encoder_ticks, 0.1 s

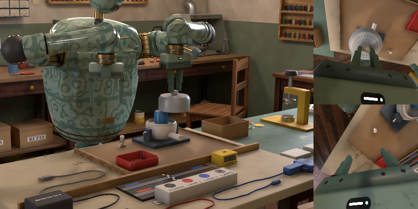R joints 110 49 -86 115 -121 121 61, 449 -207 191, 1 0 -100, 58 82 0, 85. L joints 113 16 -88 84 142 -119 110, 514 39 214, 0 0 -100, 1 -100 0, 24. Torso joints 268. Base. Camera 1870 -1165 533, -75 62 -21, 64 77 1
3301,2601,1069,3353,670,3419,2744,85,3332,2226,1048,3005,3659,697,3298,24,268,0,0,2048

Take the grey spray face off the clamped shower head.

3261,2504,1101,3321,637,3434,2992,85,3308,2247,1073,2924,3646,649,3225,0,268,0,0,2048
